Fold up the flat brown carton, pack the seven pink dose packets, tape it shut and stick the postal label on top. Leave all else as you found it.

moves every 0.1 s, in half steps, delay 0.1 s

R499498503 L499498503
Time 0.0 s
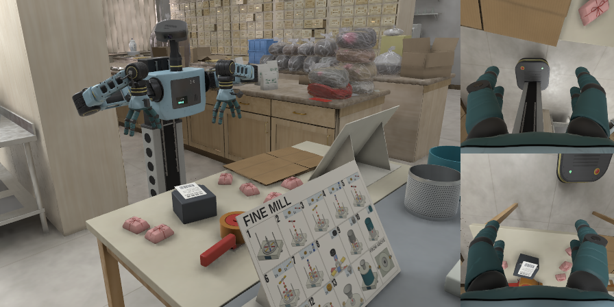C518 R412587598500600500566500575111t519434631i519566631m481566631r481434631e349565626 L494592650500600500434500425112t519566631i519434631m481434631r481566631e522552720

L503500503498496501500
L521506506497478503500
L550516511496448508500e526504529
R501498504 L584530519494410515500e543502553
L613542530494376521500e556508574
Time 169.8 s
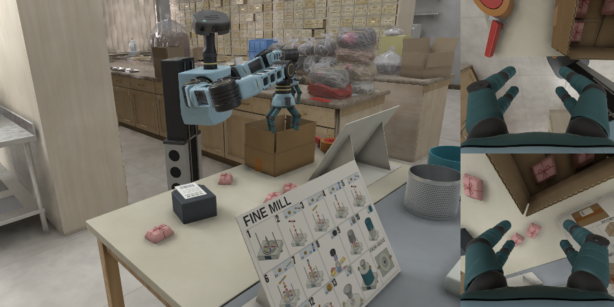C518 R550591595501600496597500523078t519453631i519548631m481547631r481453631e492549548 L570584693500600500424500435065t519541631i519459631m481460631r481540631e548539766

R510604377504550501500
R509600387504546499500
R507588405502538499500
R504566429500528500500
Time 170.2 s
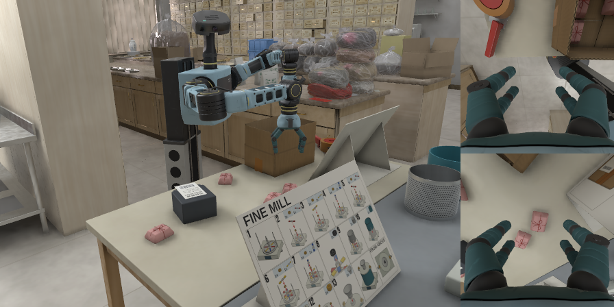C518 R552607574500600500600500495078t519453631i519548631m481547631r481453631e482556543 L570584693500600500424500435065t519541631i519459631m481460631r481540631e548539766

hold
R501518483499508498500
hold
hold
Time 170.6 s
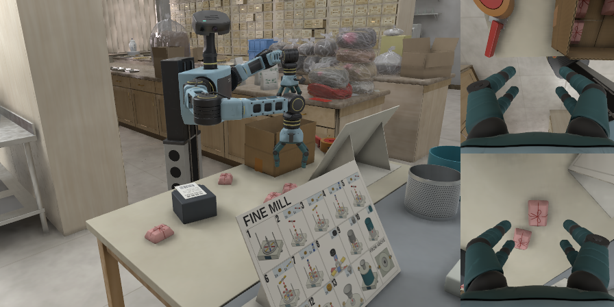C518 R552615565499600500598501483078t519453631i519548631m481547631r481453631e479558543 L570584693500600500424500435065t519541631i519459631m481460631r481540631e548539766

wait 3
R499498503
hold
hold
R501534502500502500500
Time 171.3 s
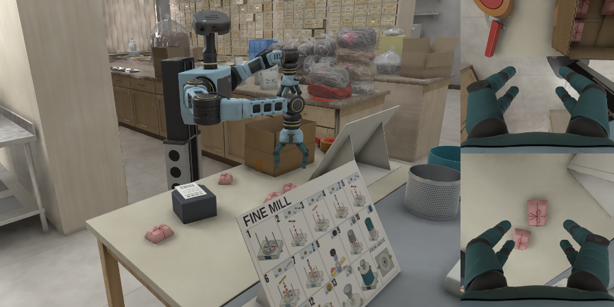C518 R552615565500600500598500482078t519453631i519548631m481547631r481453631e479558543 L570584693500600500424500435065t519541631i519459631m481460631r481540631e548539766

R501570504
R501600504e516520505
R503606501500502500500e515526506
R501596502500502500500e515524506
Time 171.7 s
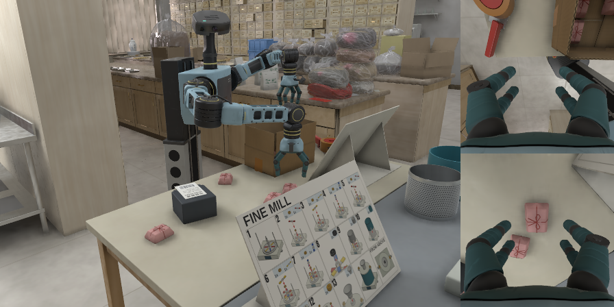C518 R553626566500600500598500481078t519453631i519548631m481547631r481453631e480560543 L570584693500600500424500435065t519541631i519459631m481460631r481540631e548539766

R498580501
R496560501
R498544501
R498526501
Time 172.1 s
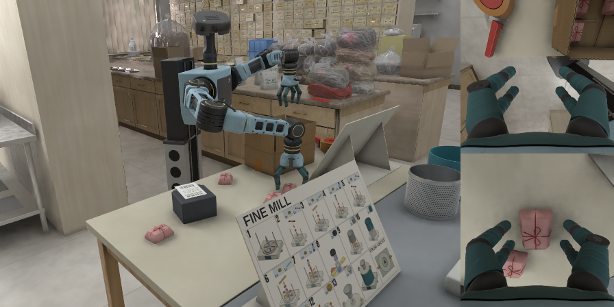C518 R553639566499600500598501480078t519453631i519548631m481547631r481453631e482564544 L570584693500600500424500435065t519541631i519459631m481460631r481540631e548539766

hold
hold
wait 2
Rt500505500i500496500m500495500r500505500
hold
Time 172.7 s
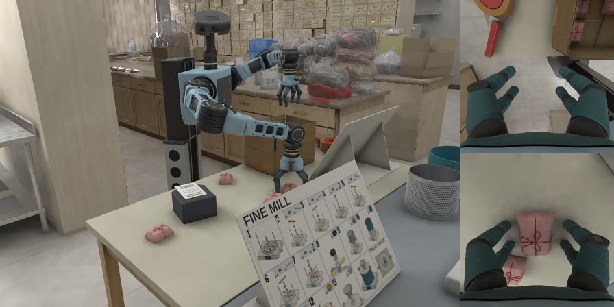C518 R553641566500600500598500480078t519453631i519547631m481547631r481453631e483565544 L570584693500600500424500435065t519541631i519459631m481460631r481540631e548539766

Rt500505500m500495500r500505500
Rt500505500i500496500m500495500r500505500
Rt500505500i500496500m500495500r500505500
Rt500505500i500496500m500495500r500505500
Rt500505500i500496500m500495500r500505500
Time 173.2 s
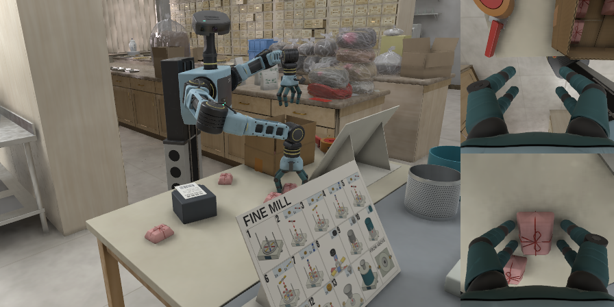C518 R553641566500600500598500480066t519460631i519543631m481541631r481459631e483565544 L570584693500600500424500435065t519541631i519459631m481460631r481540631e548539766

Rt500505500i500496500m500495500r500505500
Rt500505500i500496500m500495500r500505500
Rt500505500i500495500m500495500r500505500
Rt500505500i500495500m500495500r500505500
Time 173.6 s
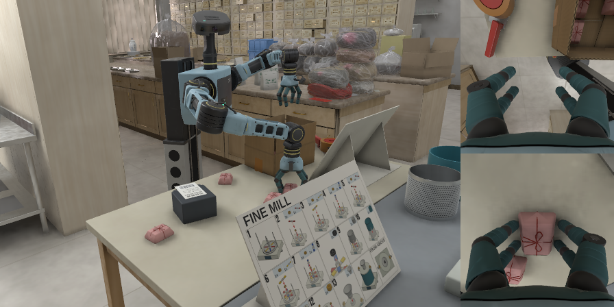C518 R553641566500600500598500480056t519466631i519538631m481535631r481464631e483565544 L570584693500600500424500435065t519541631i519459631m481460631r481540631e548539766

Rt500505500i500495500m500499500r500501500
Rt500501500i500498500m500498500r500502500
Rt500504499i500493499m500492499r500507499
Rt500507499i500487498m500486498r500513498
Rt500509498i500485497m500485497r500514497
R498498501i500487498
R498494501
R498484501r500513498
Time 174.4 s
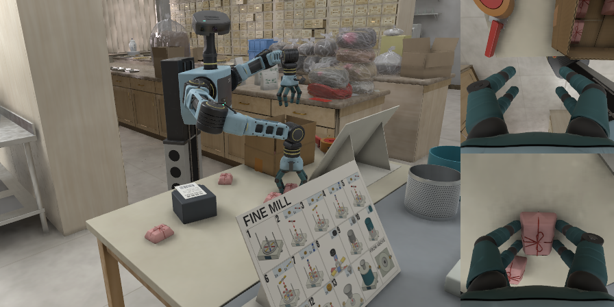C518 R553641566500600500598500480048t519469631i519534631m481532631r481468631e483565544 L570584693500600500424500435065t519541631i519459631m481460631r481540631e548539766

R499470503
R498446507500498500500
R496418514500496500500
R496392527498490501500
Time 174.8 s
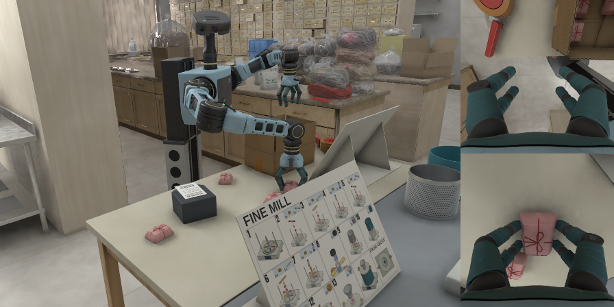C518 R553637566500600500598500480047t519470631i519534631m481532631r481468631e482564544 L570584693500600500424500435065t519541631i519459631m481460631r481540631e548539766

R494376544498482501500
R490368560496474501500
R491362575496470501500
R490362583496466501500e533456510
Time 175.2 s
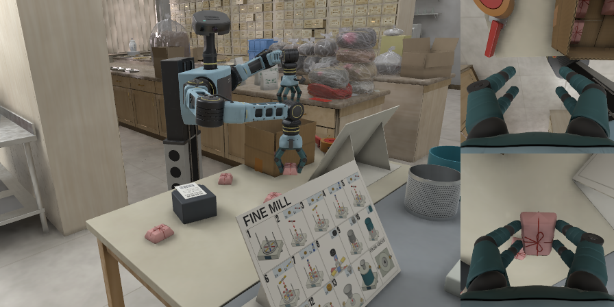C518 R553619571500600499599500488047t519470631i519534631m481532631r481468631e482559543 L570584693500600500424500435065t519541631i519459631m481460631r481540631e548539766

R487364589496464501500e544448517
R485374595496460501500
R484388604494456502500
R483412619494450502500
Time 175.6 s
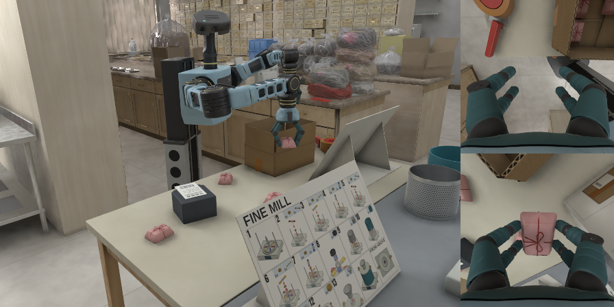C518 R551598585501600497600500507047t519470631i519534631m481532631r481468631e487552545 L570585693500600500424500435065t519541631i519459631m481460631r481540631e548539766

R483440634494444502500
R481464645493440504500
R480478650493438504500
R481488641493442504500
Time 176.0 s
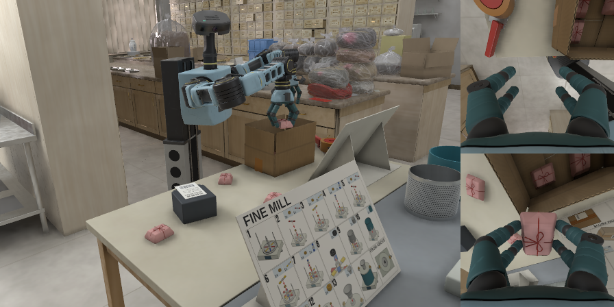C518 R549586605501600493593501536047t519470631i519534631m481532631r481468631e500546552 L570584693500600500424500435065t519541631i519459631m481460631r481540631e548539766

R482492624495448504500e575478574
R486496593497462503500
R490498554
hold
